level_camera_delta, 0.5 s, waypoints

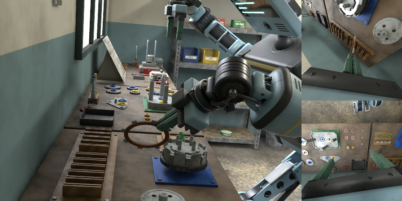R 101 72 1440, 0 100 0, 27 0 -96, 110. L 49 244 775, -59 65 48, 0 60 -80, 2. Base. Camera 434, 2 24 97, 100 -8 0

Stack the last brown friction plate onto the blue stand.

R500500500 L584520576567512485499 B500500500
